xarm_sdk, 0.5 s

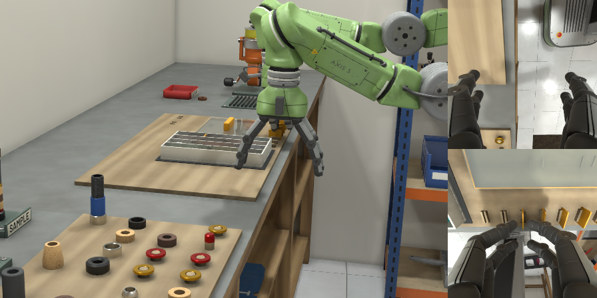R 452 -195 852, -16 2 -99, -10 -100 0, 13, tips 19 -15 147, 18 15 147, -18 15 147, -18 -15 146. L 448 216 870, 0 0 -100, -99 10 0, 126, tips 18 74 147, 18 -74 147, -18 -74 146, -18 74 147. Base. Camera 428 1561 1262, 9 -96 -26, -99 -10 3
right.set_servo_cartesian([452.0, -195.1, 851.9, -179.8, 9.4, -5.5])
right.set_gripper_position(90)
right.move_thumb(18.6, -14.5, 146.9)
right.move_index(18.4, 14.8, 146.9)
right.move_middle(-18.4, 15.0, 146.7)
right.move_ring(-18.4, -14.8, 146.5)
left.set_servo_cartesian([448.0, 215.8, 870.3, 180.0, -0.1, -95.9])
left.set_gripper_position(850)
left.move_thumb(18.4, 73.8, 146.6)
left.move_index(18.4, -73.9, 146.6)
left.move_middle(-18.4, -74.0, 146.5)
left.move_ring(-18.4, 74.3, 146.7)
base.move(0.0, 0.0, 0.0)

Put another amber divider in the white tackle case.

right.set_servo_cartesian([452.0, -194.5, 836.5, -179.8, 9.3, -5.7])
right.move_thumb(18.6, -14.6, 146.9)
right.move_index(18.4, 14.3, 146.9)
right.move_middle(-18.4, 15.3, 146.6)
right.move_ring(-18.4, -15.5, 146.4)
left.set_servo_cartesian([448.0, 215.7, 870.2, 180.0, -0.1, -95.9])
left.move_thumb(18.4, 73.6, 146.3)
left.move_index(18.4, -73.7, 147.0)
left.move_middle(-18.4, -73.8, 147.0)
left.move_ring(-18.4, 73.7, 146.8)
base.move(0.1, 0.0, 0.0)
